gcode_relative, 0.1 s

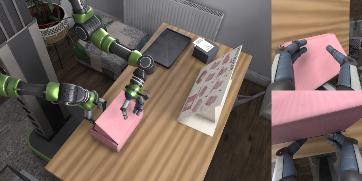R 394 -44 886, 35 -1 -94, -15 -99 -5, 52, tips 0 -35 145, 12 33 147, -12 34 146. L 537 14 946, 17 -45 -88, -29 -87 39, 52, tips 0 35 145, 12 -34 147, -12 -34 147. Base. Camera 815 -491 1900, -27 53 -80, 87 50 3

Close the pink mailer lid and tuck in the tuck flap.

T2 G91 G1 X-6.7 Y3.0 Z4.9 A0.5 B1.7 C2.8 S51.8
